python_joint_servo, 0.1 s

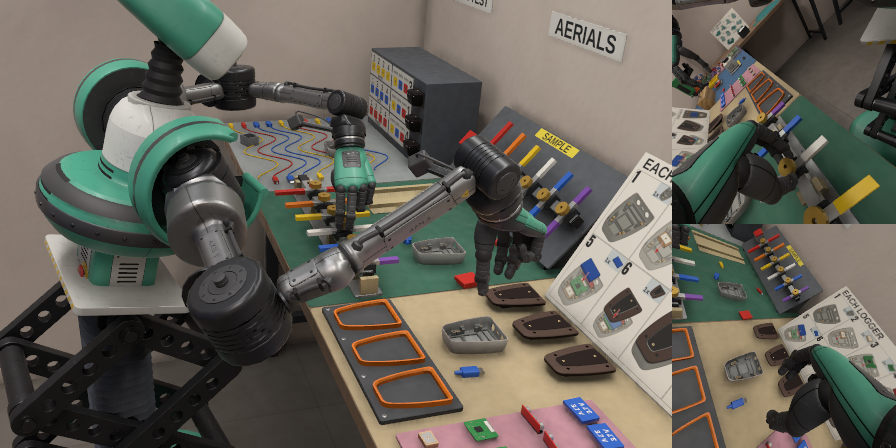R joints 130 109 -90 106 105 -83 -25, 398 -497 174, 0 0 -100, 91 41 0, 50, tips 15 14 125, 24 79 125, 7 80 125, -10 41 66, -21 40 59. L joints 100 30 -84 105 111 -66 -40, 405 -59 74, 1 1 -100, 37 93 1, 17, tips 17 -31 124, 24 -63 125, 7 -63 125, -10 -41 59, -21 -40 53. Torso joints 164. Base. Camera -244 -1181 670, 45 79 -42, 88 -48 4
right.servo_j([2.271, 1.895, -1.579, 1.845, 1.825, -1.451, -0.428])
right.gripper.move(0.050)
right.move_thumb(0.015, 0.014, 0.125)
right.move_index(0.024, 0.079, 0.125)
right.move_middle(0.007, 0.080, 0.125)
right.move_ring(-0.010, 0.041, 0.066)
right.move_little(-0.021, 0.040, 0.059)
left.servo_j([1.741, 0.516, -1.459, 1.834, 1.931, -1.153, -0.699])
left.gripper.move(0.017)
left.move_thumb(0.017, -0.031, 0.124)
left.move_index(0.024, -0.063, 0.125)
left.move_middle(0.007, -0.063, 0.125)
left.move_ring(-0.010, -0.041, 0.059)
left.move_little(-0.021, -0.040, 0.053)
torso.move(0.164)
base.move(0.000, 0.000, 0.000)

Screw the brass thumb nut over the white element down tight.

right.servo_j([2.271, 1.894, -1.580, 1.843, 1.826, -1.450, -0.429])
right.move_thumb(0.015, 0.015, 0.125)
right.move_ring(-0.010, 0.041, 0.065)
right.move_little(-0.021, 0.040, 0.058)
left.servo_j([1.697, 0.337, -1.404, 1.585, 2.075, -1.478, -1.209])
left.gripper.move(0.002)
left.move_thumb(0.017, -0.049, 0.118)
left.move_index(0.023, -0.054, 0.123)
left.move_middle(0.006, -0.054, 0.122)
left.move_ring(-0.010, -0.041, 0.057)
